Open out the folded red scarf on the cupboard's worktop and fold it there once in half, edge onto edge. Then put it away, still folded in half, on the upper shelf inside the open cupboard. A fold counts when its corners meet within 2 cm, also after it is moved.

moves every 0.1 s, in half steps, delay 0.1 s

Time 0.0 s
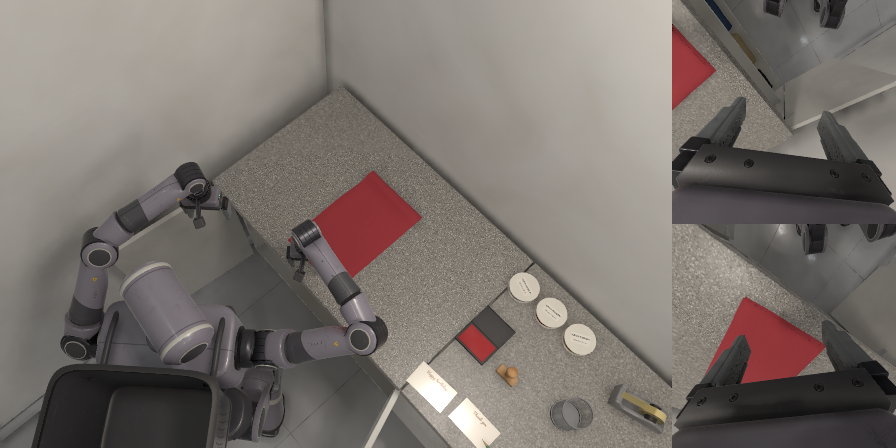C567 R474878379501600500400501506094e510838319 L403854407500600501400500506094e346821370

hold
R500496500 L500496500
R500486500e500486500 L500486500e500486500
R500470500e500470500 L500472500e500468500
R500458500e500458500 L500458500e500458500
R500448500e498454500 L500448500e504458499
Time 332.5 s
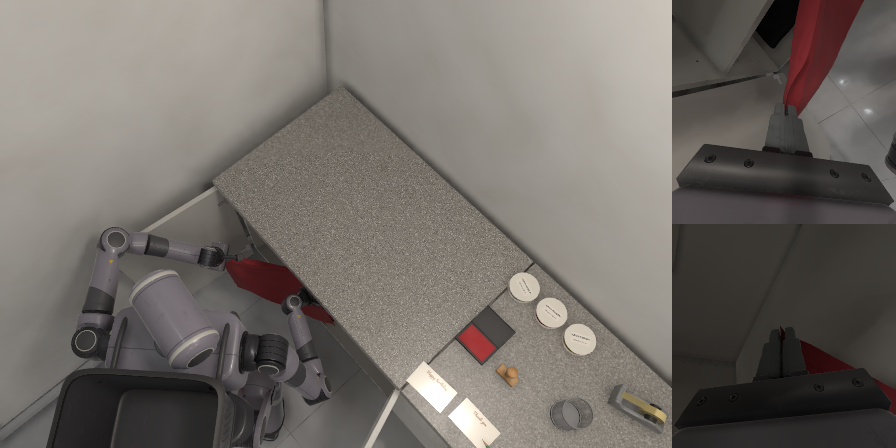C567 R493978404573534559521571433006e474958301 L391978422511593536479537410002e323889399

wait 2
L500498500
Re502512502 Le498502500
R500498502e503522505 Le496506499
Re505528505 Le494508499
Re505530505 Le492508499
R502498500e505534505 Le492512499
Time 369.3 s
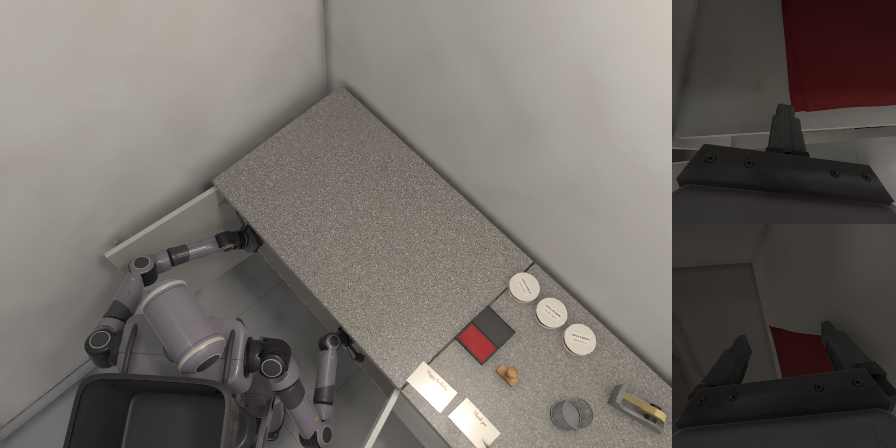C567 R529987365580541545469591472092e474959268 L428993447566566535549497413000e331937394

hold
hold
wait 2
R500502500
hold
hold
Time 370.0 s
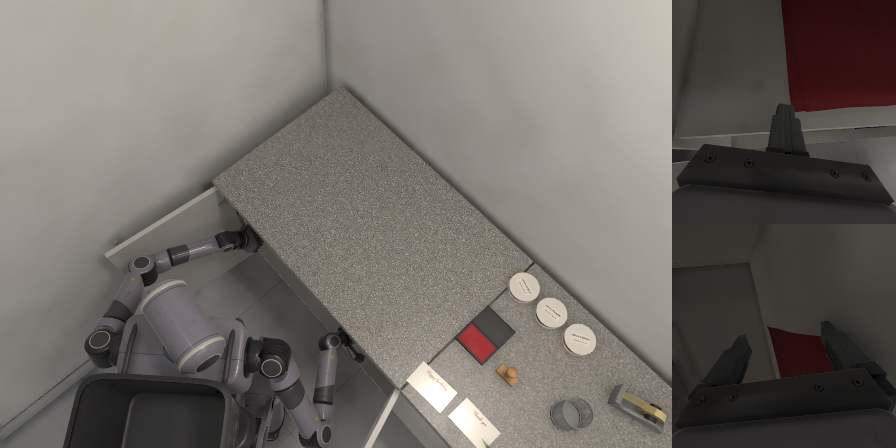C567 R529988365579541545469591472092e474959268 L428993447566566535549497413000e331937394

hold
hold
hold
R500502500
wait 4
R500502500
hold
hold
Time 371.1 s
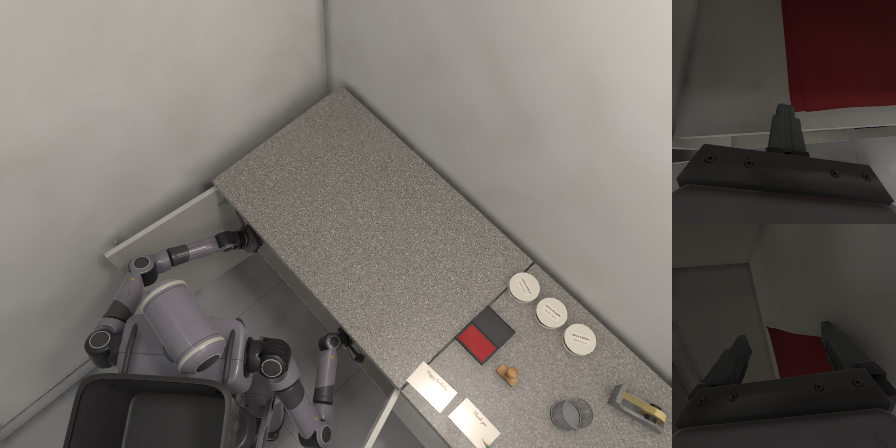C567 R529989365579541545469591472092e474959268 L428993447566566535549497413000e331937394

hold
hold
R500502500
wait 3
R500502498
hold
hold
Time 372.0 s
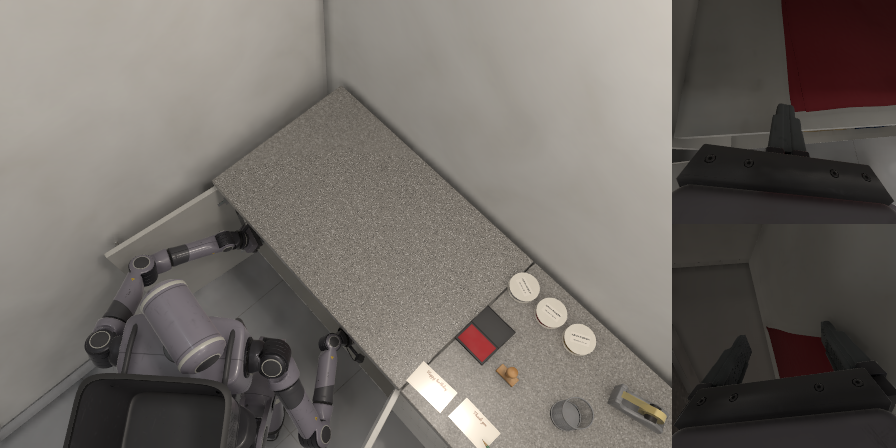C567 R529989364579541545469591472092e474959268 L428993447566566535549497413000e331937394

hold
R501502504
R501504508
R502504511500500498500
R501504506
R502506502
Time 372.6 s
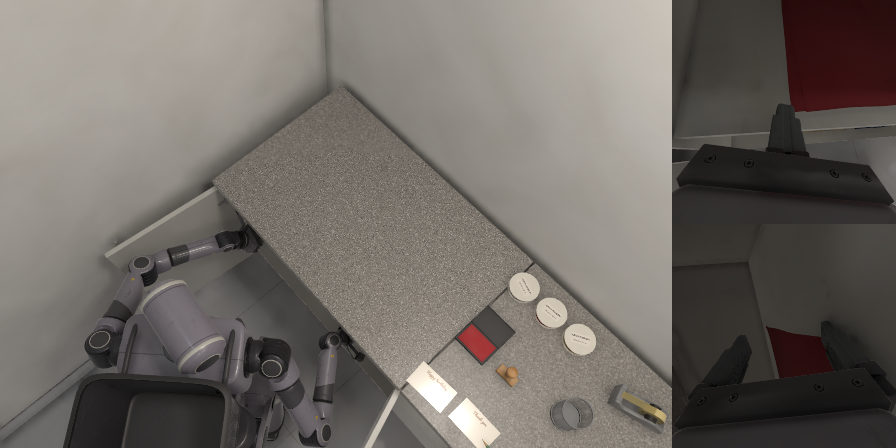C567 R529990366580540545470591472092e474960269 L428993447566566535549497413000e331937394

R500500500
hold
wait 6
R500502502
R497502504
R493502507
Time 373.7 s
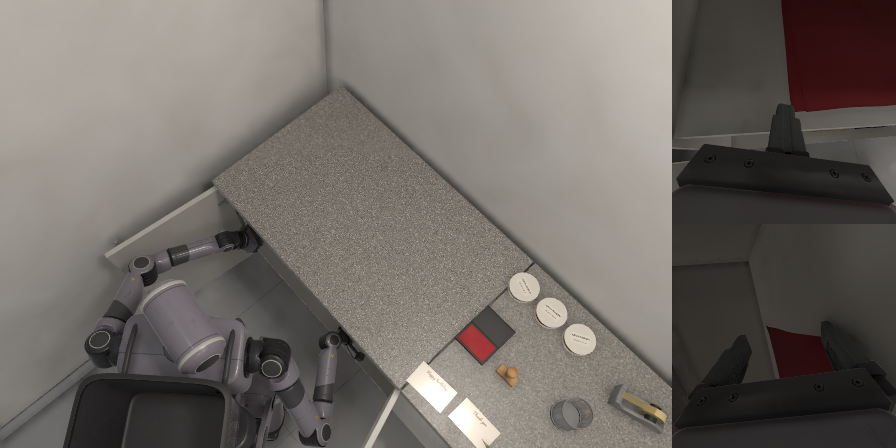C567 R529990366580540545470591472092e474961270 L428993447566566535549497413000e331937394

R490502508
R490502510
R490502510
R490502510
R490502510
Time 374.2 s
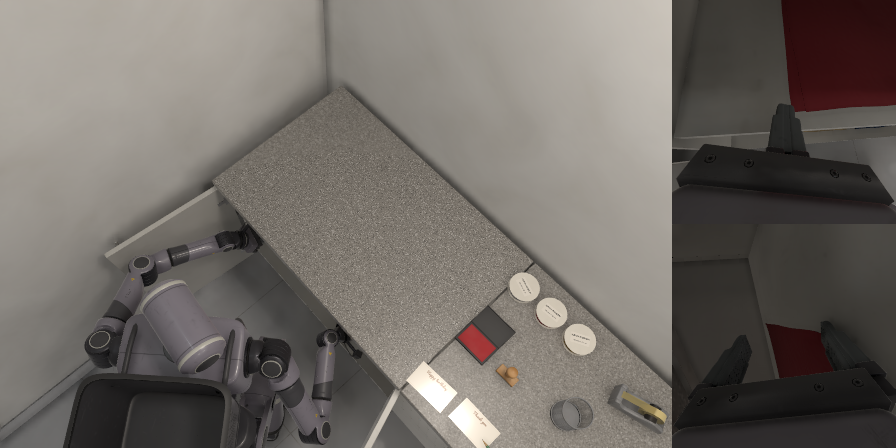C567 R527990368580540545470591472091e473963272 L428993447566566535549497413000e331937394

R490502508
R493502505
hold
hold
hold
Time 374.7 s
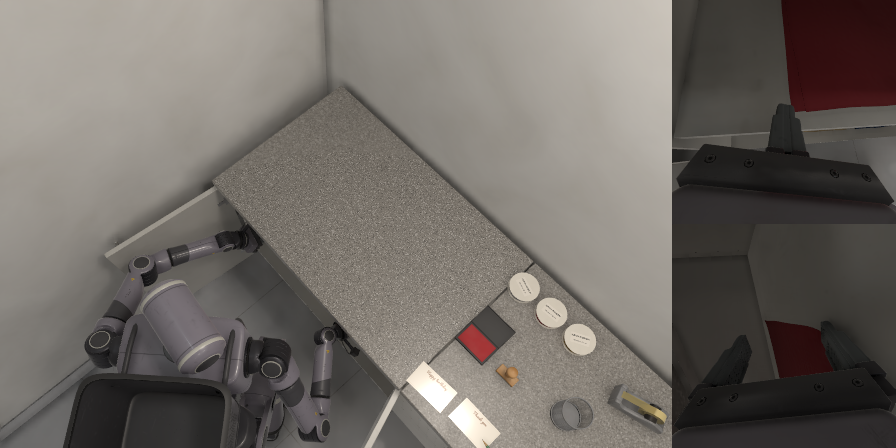C567 R525990370580540545470591472091e473964273 L428993447566566535549497413000e331937394

R498486491509504504500
R493472482519506506500
R480468476518504501500
R467474472509500494500
R459482470506496491500
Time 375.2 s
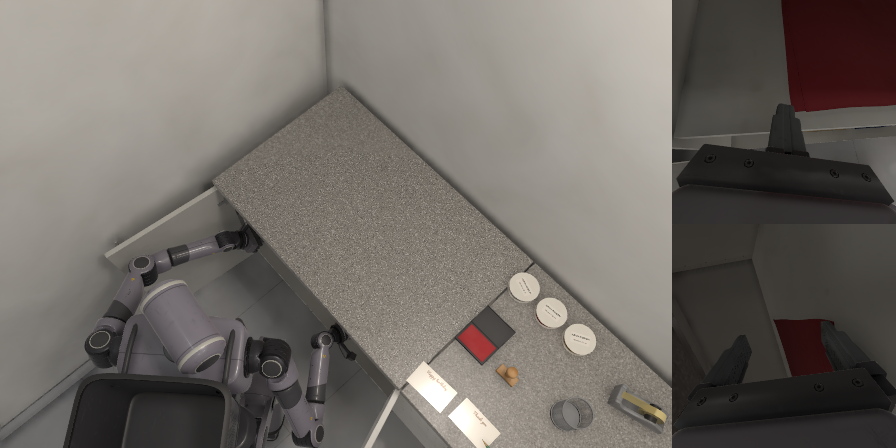C567 R520984365581536547469593483092e465962267 L428993447566566535549497413000e331937394

R458488472504496491500
R473494483
R491498494
hold
hold
L516510501
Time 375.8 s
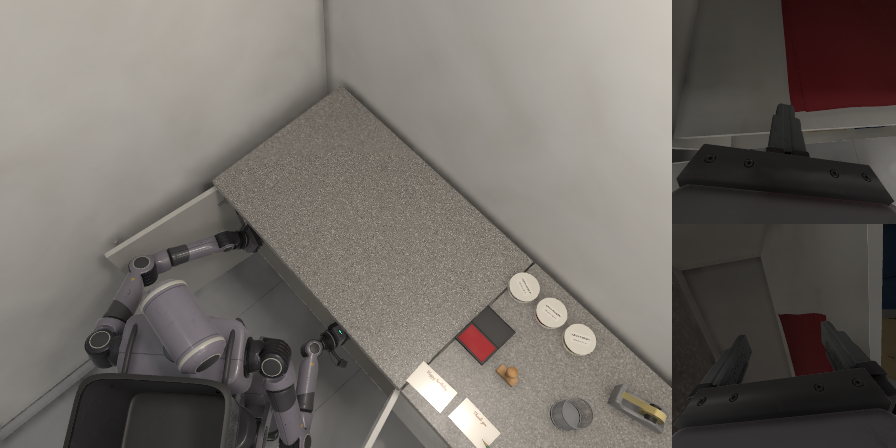C567 R514983361581532549473595484092e459960263 L428993447566566535549497413000e331937394

L534522504
L538526503
L530522505
L522518504
L516516503
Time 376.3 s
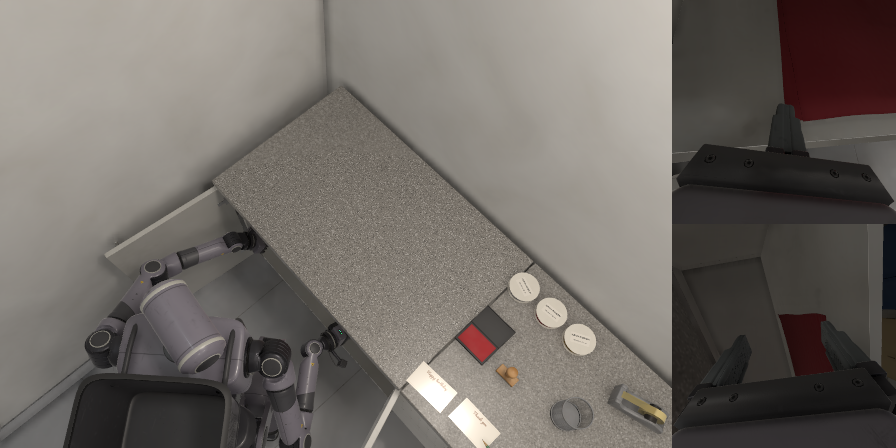C567 R515983361581532549473595484092e459960263 L435998448566566535549497413000e343940389

L509510504
L504504501
hold
hold
hold
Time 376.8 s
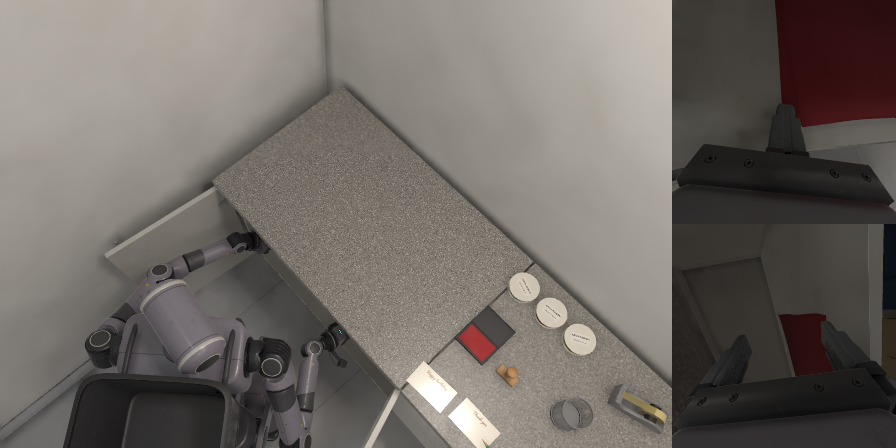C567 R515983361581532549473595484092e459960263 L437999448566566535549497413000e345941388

L500502498505500505500
L502502498510500510500
L502502498509500508500
hold
hold
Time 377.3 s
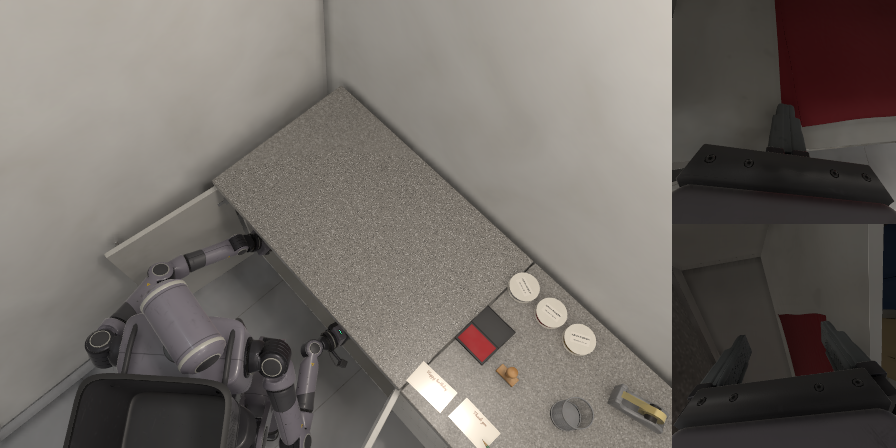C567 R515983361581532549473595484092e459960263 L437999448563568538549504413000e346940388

L500502500
L503502496
L508502491
L510502488
L513502486
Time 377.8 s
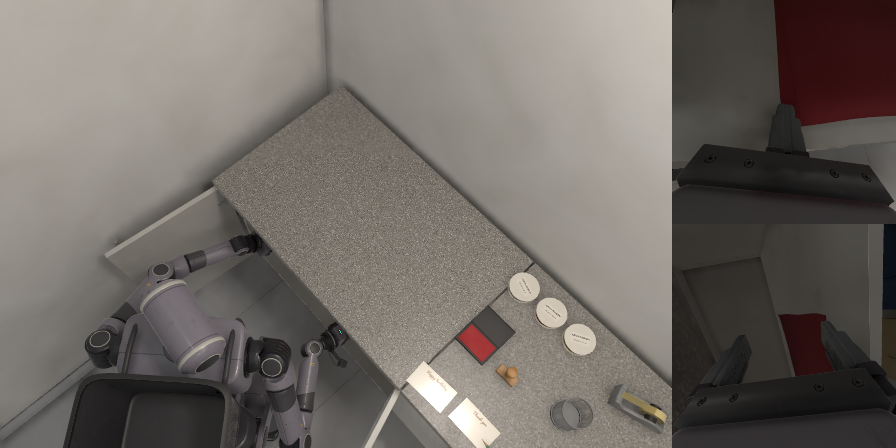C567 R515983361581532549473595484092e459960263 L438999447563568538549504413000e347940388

L513502486
L510502488
L508502489
L505504493
hold
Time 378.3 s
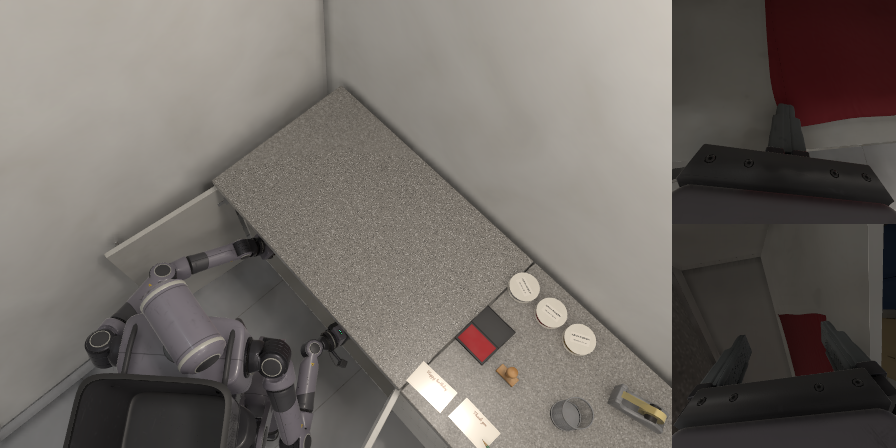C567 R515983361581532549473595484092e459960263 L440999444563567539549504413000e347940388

hold
L500502498
hold
hold
L500504498
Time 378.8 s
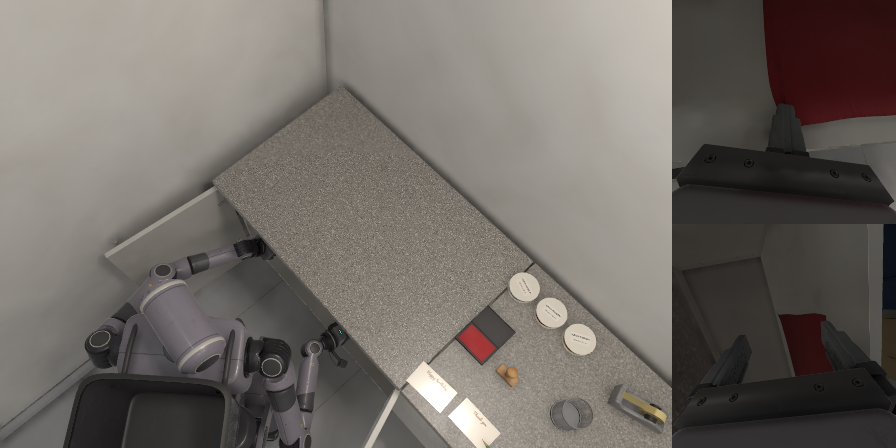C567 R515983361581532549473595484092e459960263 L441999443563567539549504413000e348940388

L505502495
L508502489
L511502486
L511502486
L510502490
L507504493
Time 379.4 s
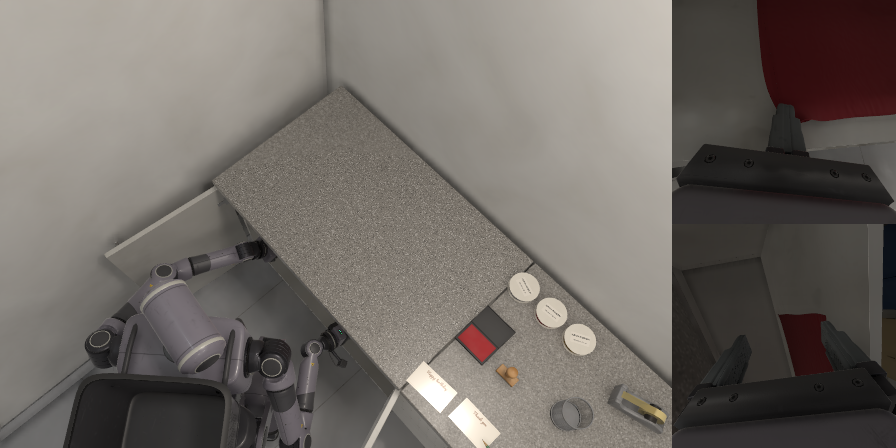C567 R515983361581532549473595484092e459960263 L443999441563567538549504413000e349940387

L503504496
hold
hold
L494486499
L486470499
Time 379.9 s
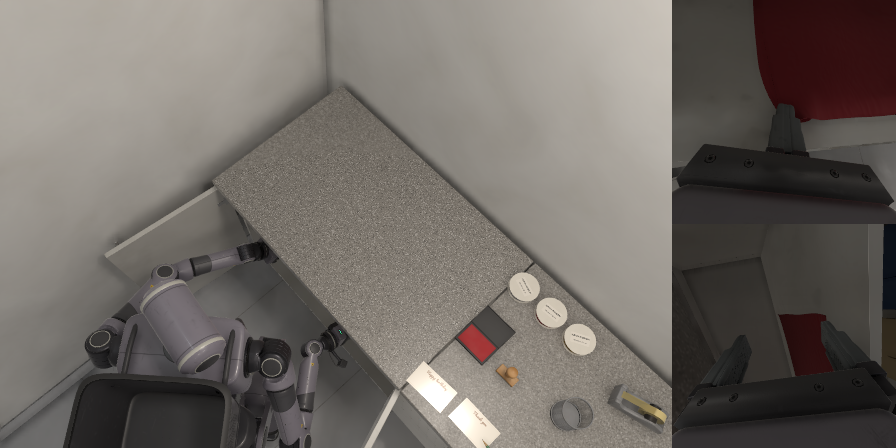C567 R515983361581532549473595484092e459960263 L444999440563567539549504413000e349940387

L477464504
L471472503
L466476506498500500500
L464480508
L462486509496498497500
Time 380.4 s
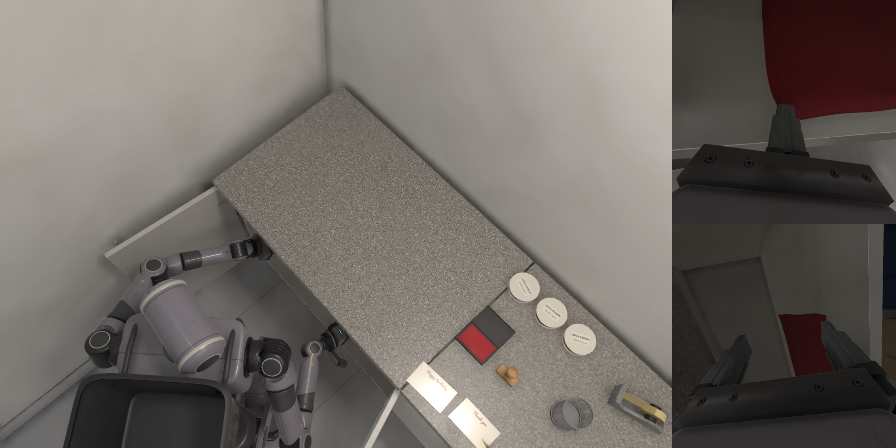C567 R515983361581532549473595484092e459960263 L438994441563568538549504413000e339936392

L464490510
L478494508498500498500
L493498503
hold
hold
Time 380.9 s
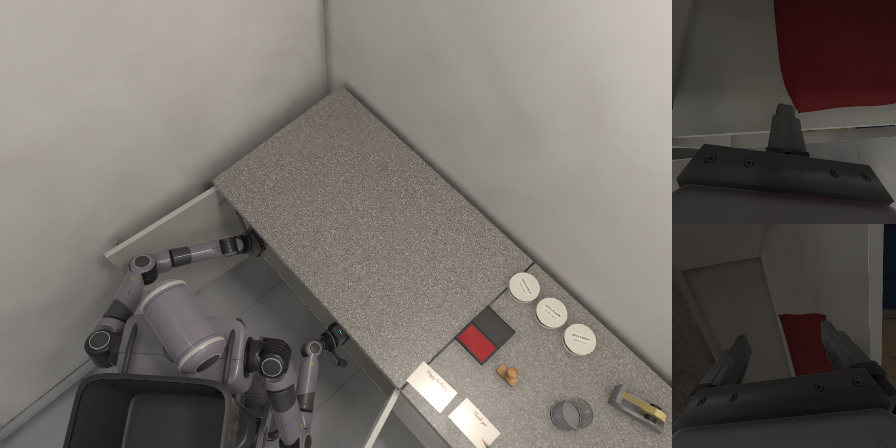C567 R515983361581532549473595484092e459960263 L431991443564567538549502413000e332935394

R514502503497500504500 L520494467502514498513
R525504507497502506500 L540486436505528495526
R531508508497504506500 L549480422508534491500
R529510509497504506500 L545478421510534492533
R526512511497502506500 L542478416510532490500e502498500
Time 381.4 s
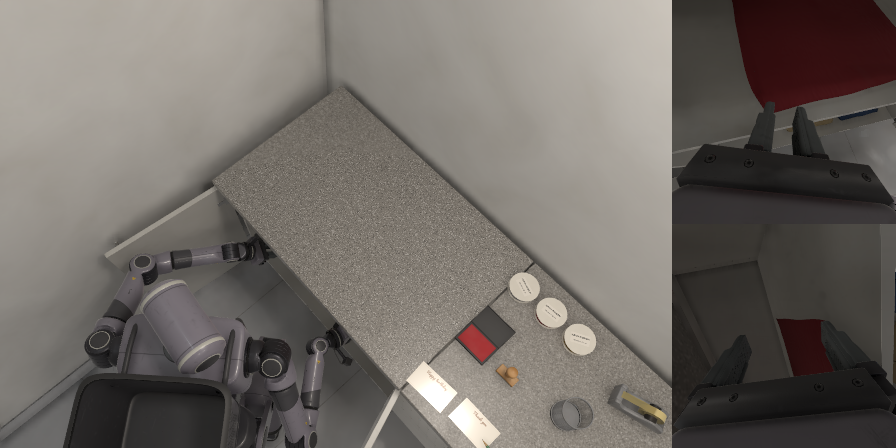C567 R520984363581535547469594482092e463960265 L438988430573563527532504405039e332935394

R524512511497500504500 L539476418510528488514e502498500
R521514510 L533478423510526488500
R517514509500500502500 L527478430510522490509
R513512506 L521482443508516491500
R511510506 L517484452508512491505
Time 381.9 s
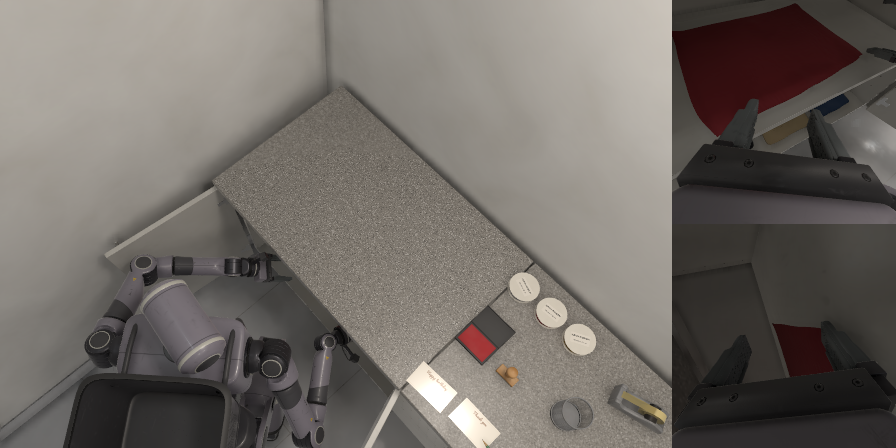C567 R526987366580538546467592481092e468962268 L448982409583553514509511401065e332936394

R509508506 L511488463505510493500
R505506505 L509490473503508494500
L505494485
R500502500
L500500500500500500500
